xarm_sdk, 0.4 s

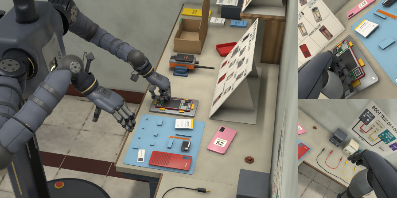R 430 -281 366, 0 0 -100, 100 0 0, 96, tips 15 -12 123, 21 106 124, 4 106 125, -13 107 122, -28 104 102. L 445 280 17, 0 0 -100, -100 2 0, 0, tips 18 -37 107, 20 -51 108, 6 -44 74, -10 -40 66, -21 -39 59. Base. Camera 841 -1369 1339, -21 76 -61, 97 23 -4
right.set_servo_cartesian([429.7, -280.9, 366.3, -179.9, 0.0, 90.0])
right.set_gripper_position(850)
right.move_thumb(14.9, -12.0, 123.1)
right.move_index(21.1, 105.6, 124.2)
right.move_middle(3.9, 106.3, 125.3)
right.move_ring(-12.5, 106.7, 121.6)
right.move_little(-28.2, 104.4, 102.2)
left.set_servo_cartesian([444.9, 280.5, 16.7, 180.0, -0.1, -91.1])
left.set_gripper_position(0)
left.move_thumb(17.6, -36.8, 106.6)
left.move_index(19.6, -51.5, 107.8)
left.move_middle(6.3, -43.6, 74.0)
left.move_ring(-9.7, -39.8, 66.0)
left.move_little(-21.2, -38.8, 59.5)
base.move(0.0, 0.0, 0.0)

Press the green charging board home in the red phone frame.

right.set_servo_cartesian([429.5, -281.0, 366.3, -179.9, 0.0, 90.0])
left.set_servo_cartesian([445.1, 280.4, 7.1, 180.0, -0.2, -90.7])
left.move_thumb(17.6, -38.5, 105.8)
left.move_index(19.6, -51.1, 107.6)
left.move_middle(6.3, -43.7, 73.3)
left.move_ring(-9.7, -39.7, 65.9)
left.move_little(-21.0, -38.8, 59.5)
